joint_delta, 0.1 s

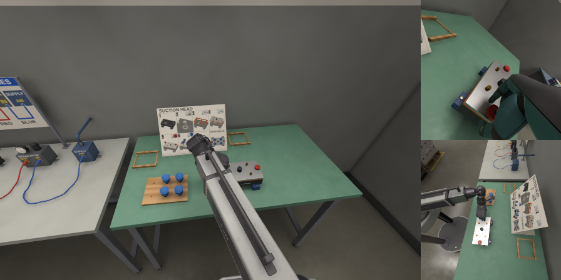R joints -17 93 82 -36 -101 100, 606 59 948, 0 0 -100, 5 -100 0, 20, tips 15 20 122, 15 74 123, 7 37 86, -8 32 79, -18 32 70. Torso joints 622. Base. Camera 40 163 1612, 77 -7 -63, -9 -100 0

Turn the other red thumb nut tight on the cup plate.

R478501477502487519498t500502500i500500500m500500500r500500500l500500501 B500500500
